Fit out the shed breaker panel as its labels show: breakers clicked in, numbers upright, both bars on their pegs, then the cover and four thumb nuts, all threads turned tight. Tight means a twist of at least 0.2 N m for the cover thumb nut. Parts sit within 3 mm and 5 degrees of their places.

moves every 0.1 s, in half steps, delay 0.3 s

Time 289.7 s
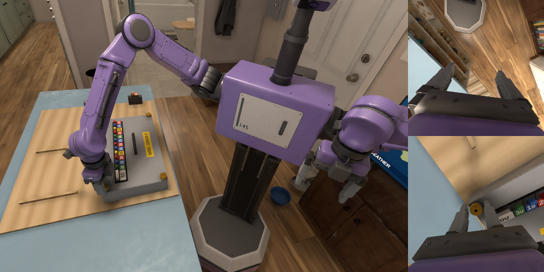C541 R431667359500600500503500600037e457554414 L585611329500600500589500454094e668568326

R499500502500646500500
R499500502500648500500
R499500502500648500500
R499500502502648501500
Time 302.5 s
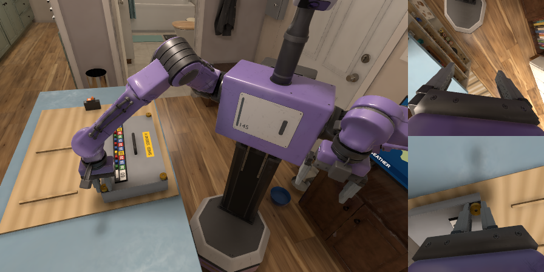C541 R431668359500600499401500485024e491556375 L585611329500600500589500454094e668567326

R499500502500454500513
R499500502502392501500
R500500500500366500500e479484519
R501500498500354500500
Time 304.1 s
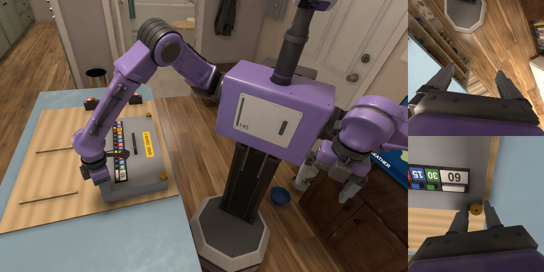C541 R431668359500600500564500423037e479550387 L585611329500600500589500454094e668567326

R500500500499354502500e463500543
R499500502499354502500
R500500500500352500500
R500500500500352500500
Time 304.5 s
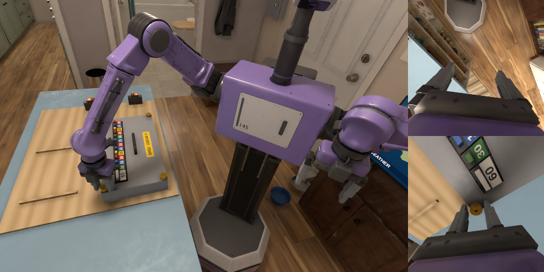C541 R431668359500600500600500502037e471549396 L585611329500600500589500454094e668568326

R500500500500352500500
R500500500499354502500
R500500500499362502500
R500500500499404502500
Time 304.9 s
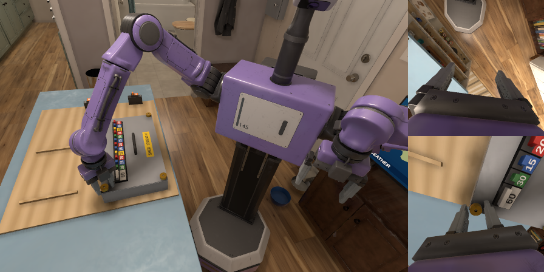C541 R431668359501600500560500580037e464550404 L585611329500600500589500454094e668567326

R500500500500452500500
hold
R500500500500498500500
hold
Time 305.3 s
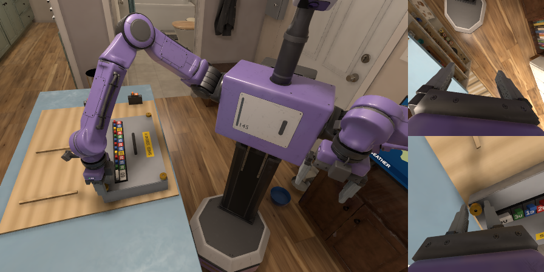C541 R431668359500600500491500600037e457554413 L585611329500600500589500454094e668567326

hold
R502500501500546500463
R502500501500592500500
R500500500500626500500
R499500502501634498500
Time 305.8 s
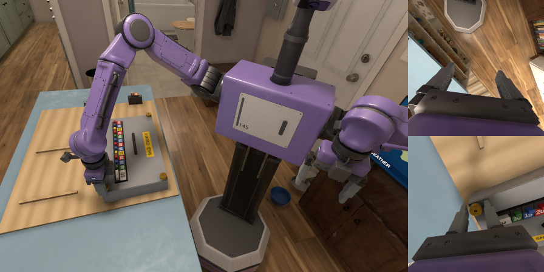C541 R431668359500600500488500599037e457554414 L585611329500600500589500454094e668567326

R499500502501634498500
R499498502501634498500
R499498502502634501500
R500498500503634499500
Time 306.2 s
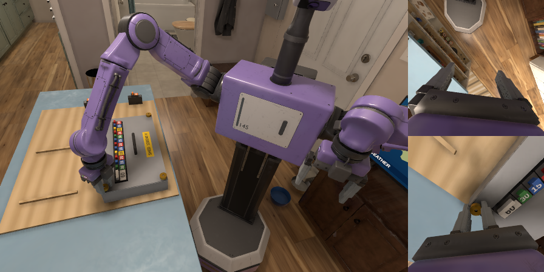C541 R431668359500600499548501587026e462551407 L585611329500600500589500454094e668567326

R500498500503634499500
R500498500503634499500
R499498502501634498500
R499498502500634500500
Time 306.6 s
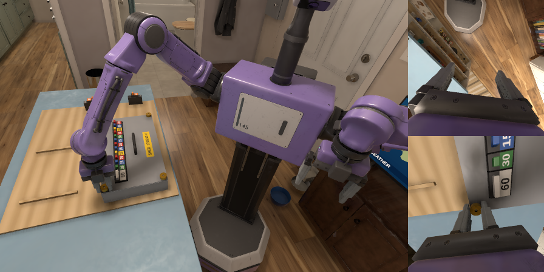C541 R431668359500600499597500524026e469549399 L585611329500600500589500454094e668567326

R499498502500634500500
R499498502500632500500e542510454
R499498502501632498500
R499498502501634498500
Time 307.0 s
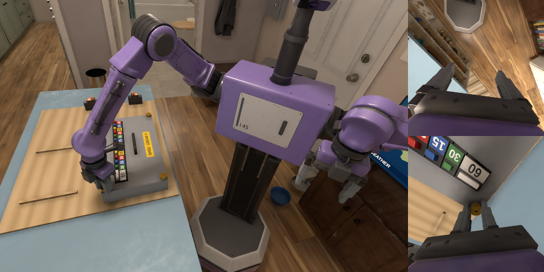C541 R431668359500600499584500446026e476549391 L585611329500600500589500454094e668567326

R499498502501634498500
R499498502500634500500
R499498502502634501500
R499498502502634501500
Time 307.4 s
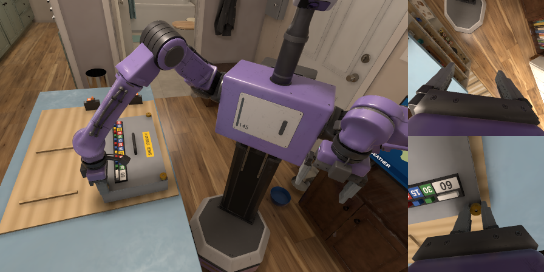C541 R431668359500600499519499402026e482551384 L585611329500600500589500454094e668567326

R499498502502634501500e533522468
R499498502500630500500
R499498502500608500500
R499498502500582500500
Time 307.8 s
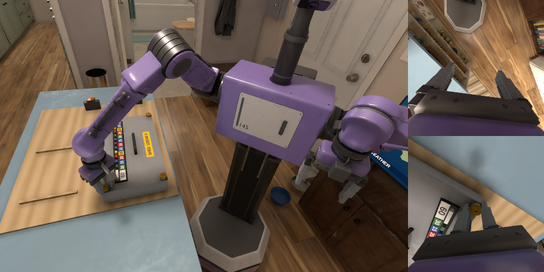C541 R431668359500600499441499419026e488554379 L585611329500600500589500454094e668567326

R499498502501564498500
R499498502501558498500
R499498502501558498500e512512487
R499498502500556500500
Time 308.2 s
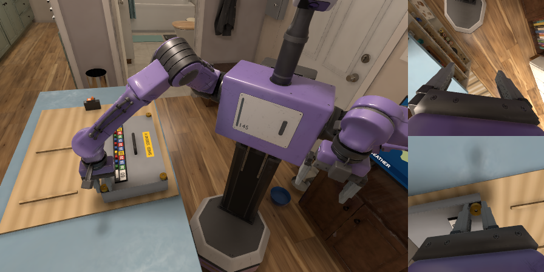C541 R431668359500600499403500475026e492556375 L585611329500600500589500454094e668567326

R499498502500556500500
R499498502500556500500
R499498502500558500500
R499498502500556500500
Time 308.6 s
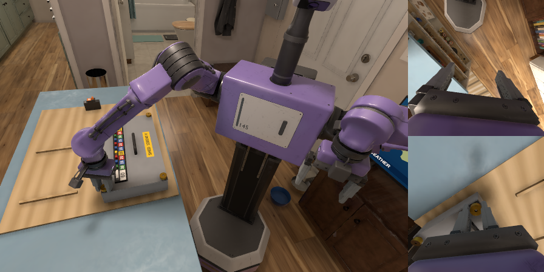C541 R431668359500600499401500510026e494558373 L585611329500600500589500454094e668567326

R499498502500546500500
R500498500500532500500
R500498500500522500500
R500498500500518500500
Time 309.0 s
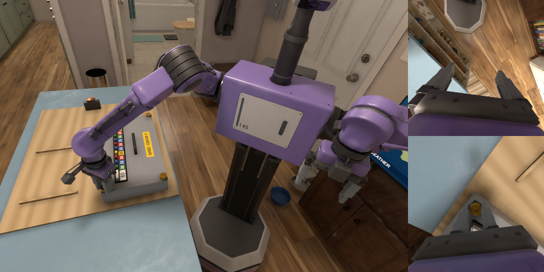C541 R431668359500600499410500543026e495559372 L585611329500600500589500454094e668567326

R499498502500518500500
R499498502500520500500
R499498502500534500500
R499498502501544498500e507510492
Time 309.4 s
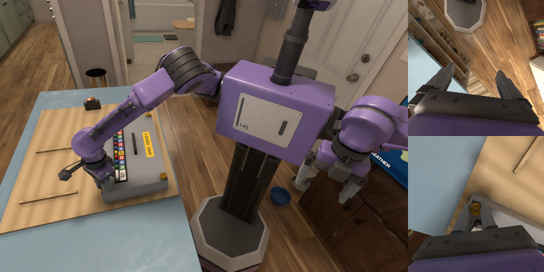C541 R431668359500600499419500558025e495560371 L585611329500600500589500454094e668567326

R500500500500498500500
hold
hold
hold
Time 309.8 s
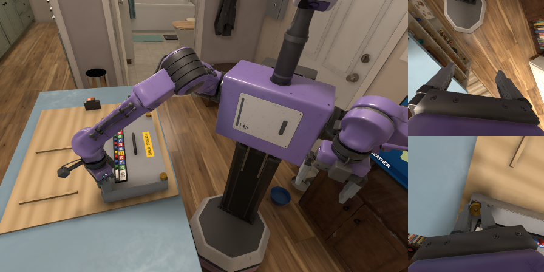C541 R431668359500600499429500571024e496560371 L585611329500600500589500454094e668567326

hold
R500498500500498500516
hold
R500494500
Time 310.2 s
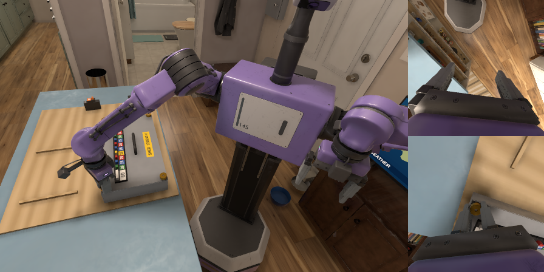C541 R431668359500600499425500566024e496560371 L585611329500600500589500454094e668567326

R499490502
R499472502
R499448502
R502414501
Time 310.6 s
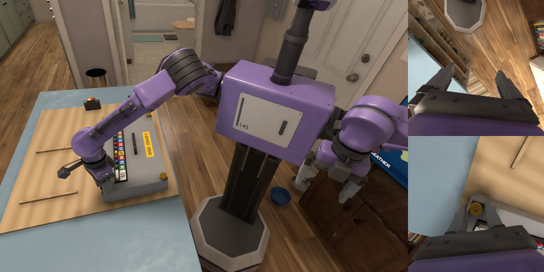C541 R431667359500600499424500565040e496560371 L585611329500600500589500454094e668567326

R507390504e528434543
R522380517e541424555
R539384535500500500540e549416570
R558400554501500498540e561420578
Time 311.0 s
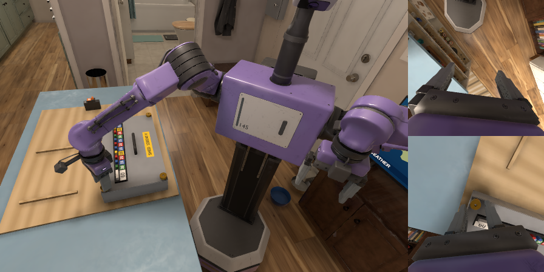C541 R431660360500600499424500565040e498556373 L585611329500600500589500454094e668567326

R569414562501500498537e566426584
R564436558e556442576
R549454543e541458563
R528476524503500499500e521476540
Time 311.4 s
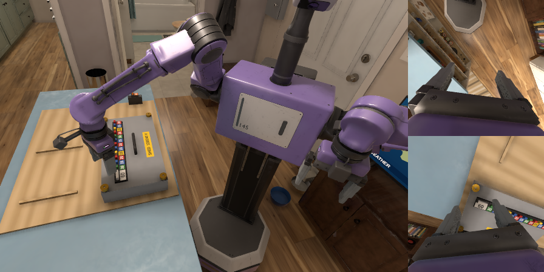C541 R436639364499600499424500565081e507542384 L585611329500600500589500454094e668567326

R512490510e507490519
hold
hold
hold
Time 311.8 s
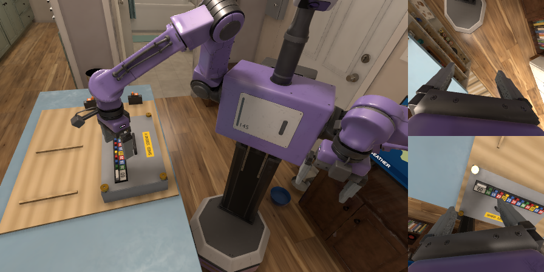C541 R446630373499600499424500565094e515534396 L585611329500600500589500454094e668567326

R500500500
hold
hold
hold
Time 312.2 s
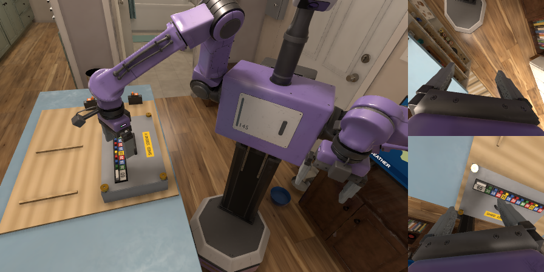C541 R446630373500600500424500565094e515533396 L585611329500600500589500454094e668567326

hold
hold
hold
hold
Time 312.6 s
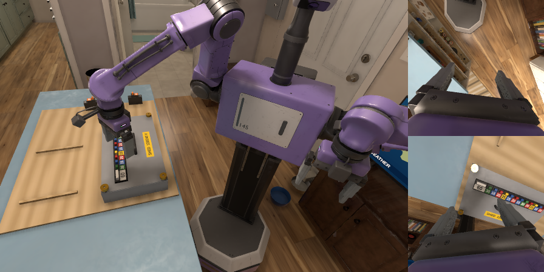C541 R446630373500600500424500565094e515533396 L585611329500600500589500454094e668568326

hold
hold
hold
hold
